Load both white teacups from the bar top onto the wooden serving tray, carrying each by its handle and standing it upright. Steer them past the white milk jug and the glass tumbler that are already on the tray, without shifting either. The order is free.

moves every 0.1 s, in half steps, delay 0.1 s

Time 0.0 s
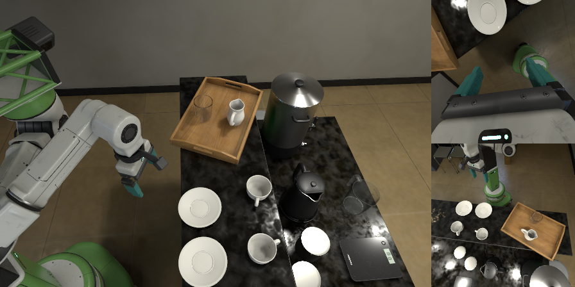C552 R459672351508600505473507404094e392642296

hold
R510504497498502496500e496490502
R526510493495504491500e493482502
R549520483491506483500e496486502
R571530475487508474500e508508499
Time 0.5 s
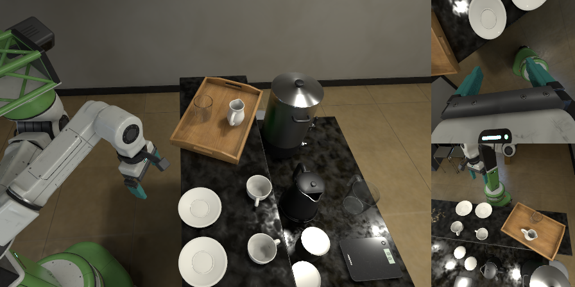C552 R463674350513599502471505404094e392640297

R586536472485510470500e522526497
R592538471483510466500
R595538471482510465500
R593536469482512465500e537558499
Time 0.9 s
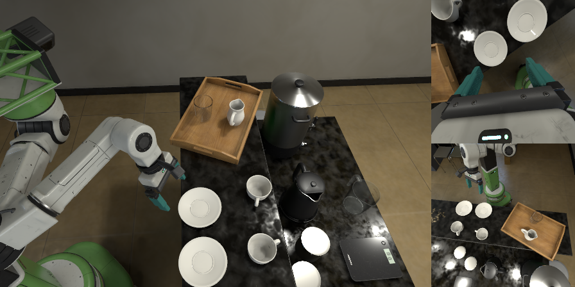C552 R481681344533594489465502406094e396644297

R593536469482512465500e542566502
R593536469483512464500e537564504
R593536469483512464500
R593536469482512465500
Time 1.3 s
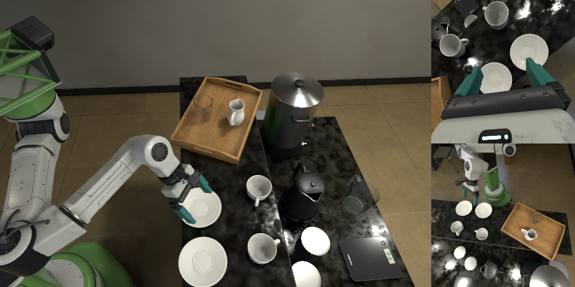C552 R500689337553581475457499410094e404656297

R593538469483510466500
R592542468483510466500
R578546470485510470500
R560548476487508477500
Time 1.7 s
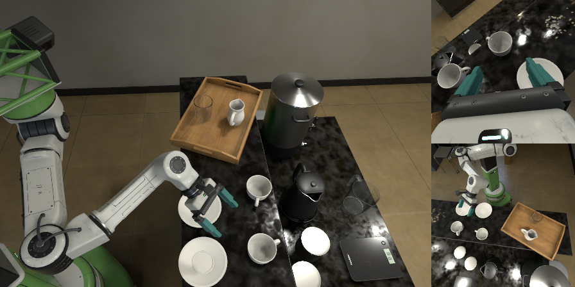C552 R519697330567563461450499413094e412668300

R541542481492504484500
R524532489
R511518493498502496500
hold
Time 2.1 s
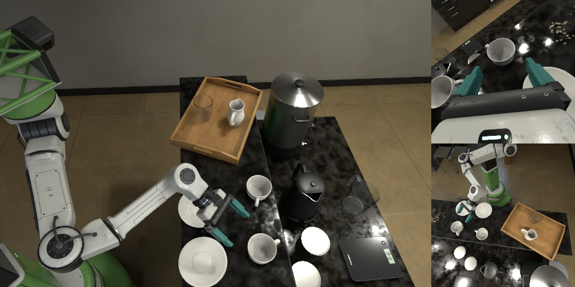C552 R527705327571555457448500415094e416677303

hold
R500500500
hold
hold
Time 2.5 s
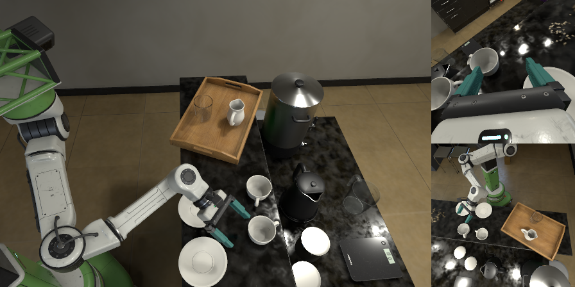C552 R527706326571555456447500415094e416678303

R500500510500496500500
R500500523500490500500
R500500538500486500500
R500498548500482500500
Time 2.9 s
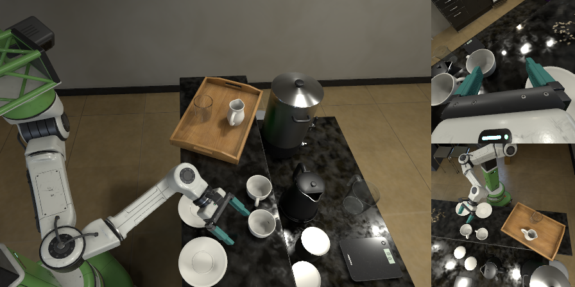C552 R527706330573555459451500413094e416678303

R500498546500484500500
R498498532500488500500
R499500517
hold
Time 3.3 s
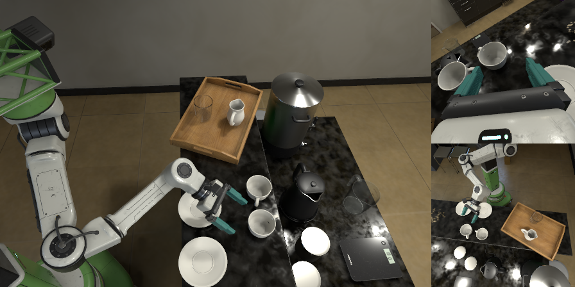C552 R527706337577555466460500408094e417678303

hold
hold
R501500498500492500500
R502500494500484500500
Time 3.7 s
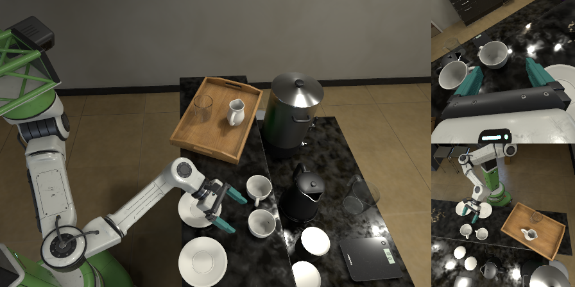C552 R527706338577555467461500408094e417678303

R503498487500476500500
R502498484500468500500
R504498482501464498500
R502500481501462498500
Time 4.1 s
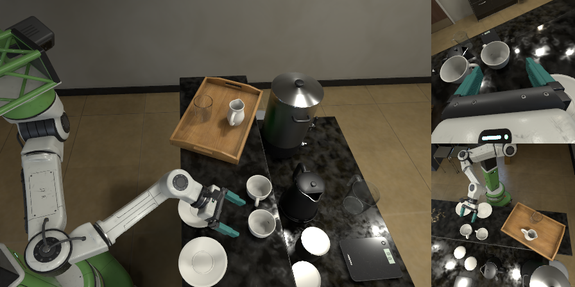C552 R528706336582555482479500402094e410676300

R502500481500460500500
R501500483500460500500
R501500483502462501500
R500500484502462501500
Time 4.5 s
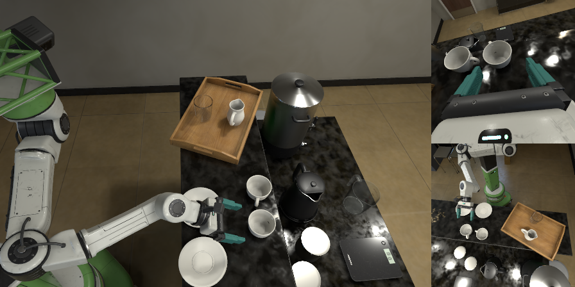C552 R529706332584554506507500400094e401668297

R500498484500462500500
R500500484500462500500
R498498486500468500500
R500496487500474500500
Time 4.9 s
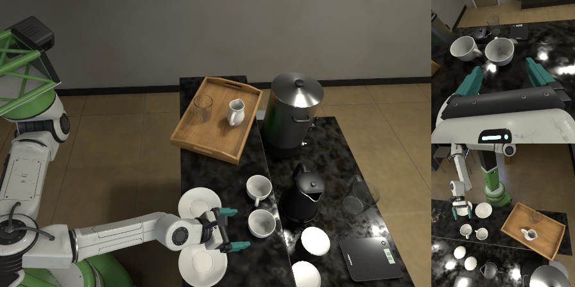C552 R529706329579555528534500406094e402648297

R499498492500482500500
R499496494500488500500
hold
hold
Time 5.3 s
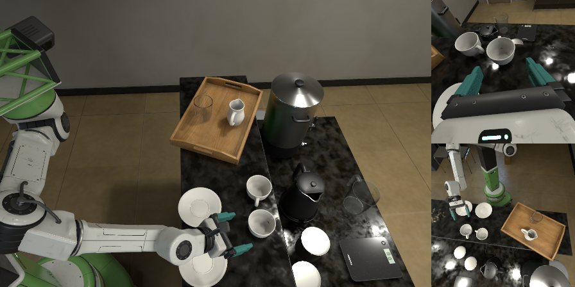C552 R528705327575555537545500411094e409632303

hold
hold
R513512510
R528524520500498500500
R542536531
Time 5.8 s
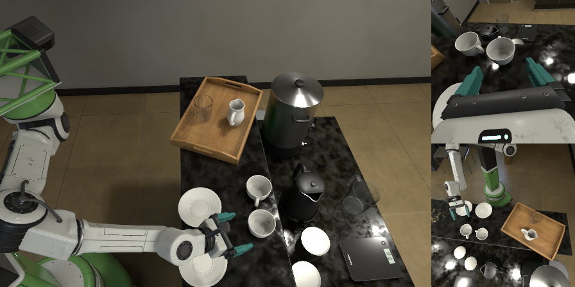C552 R529706327575555537545500411094e410632303

R551544535
R554542532
R547536527
R539528521
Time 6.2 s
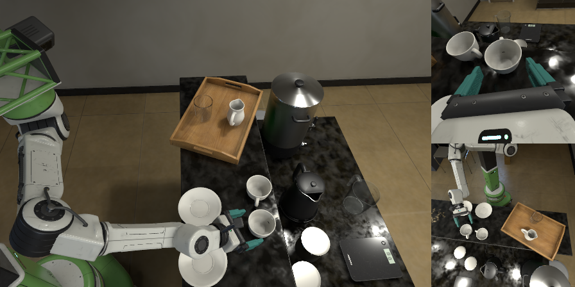C552 R539715334574555538546500411094e420642305

R532522518
R518512509
hold
R500500500
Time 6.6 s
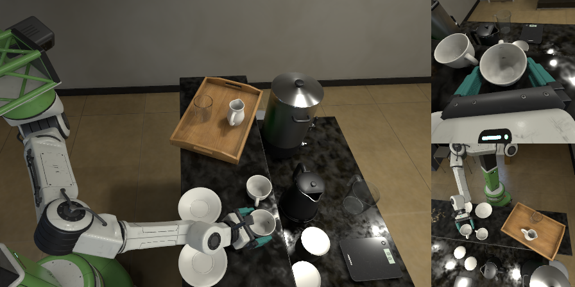C552 R546720338574555538546500411094e427648307

hold
R500500500500500500485
hold
hold
R500498500
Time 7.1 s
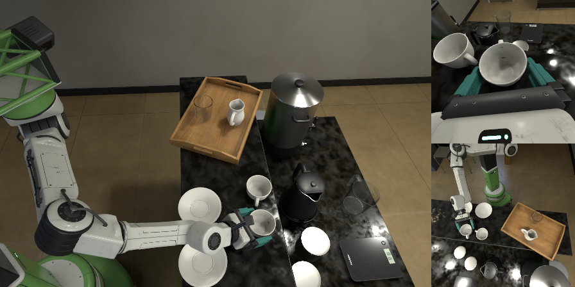C552 R546720338575555538546500411094e427648307

hold
hold
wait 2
R499500502500498500492
R494502498500492500500e511474512
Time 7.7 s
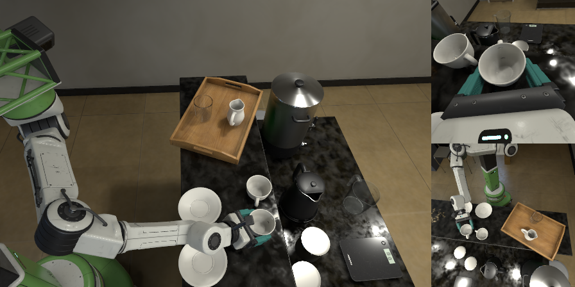C552 R546720337575555538546500411084e427648307

R486500492500484500500e519456521
R475500483500476500500
R467500477500468500500
R463498476500462500500e516494512
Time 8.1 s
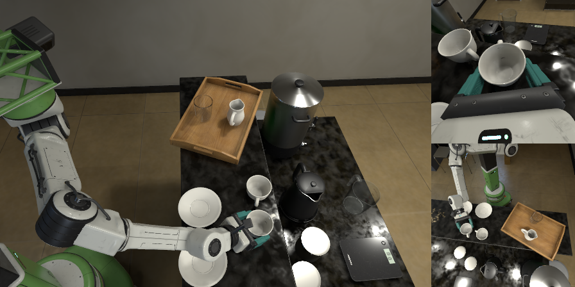C552 R544720336570554546555500416084e430642310

R462498477500458500500e507522501
R460500476500458500500e507540495
R460500476500460500500e505546494
R460500476500460500500e510552497
